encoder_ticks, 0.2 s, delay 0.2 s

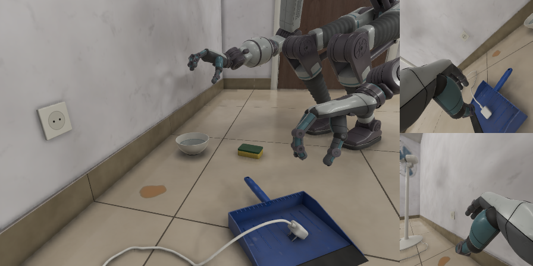R joints 14 27 0 121 -26 5 82, 611 -225 348, 64 56 -53, 73 -24 64, 84, tips 21 6 154, 30 111 155, 6 110 154. L joints 18 39 -6 116 8 -22 9, 606 338 204, 41 11 -91, -85 41 -33, 54, tips 21 -21 153, 30 -95 154, 5 -95 155. Torso joints 33. Camera 1078 703 486, -39 -85 -37, -90 44 -6
2209,2355,2044,3421,1751,2105,2982,84,21,6,154,30,111,155,6,110,154,2258,2497,1982,3364,2135,1795,2154,54,21,-21,153,30,-95,154,5,-95,155,33

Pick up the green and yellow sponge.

2208,2446,1923,3466,1685,1953,2898,84,22,6,154,30,112,155,6,110,154,2205,2490,2010,3403,2121,1794,2155,55,22,-20,153,30,-95,154,5,-95,155,33
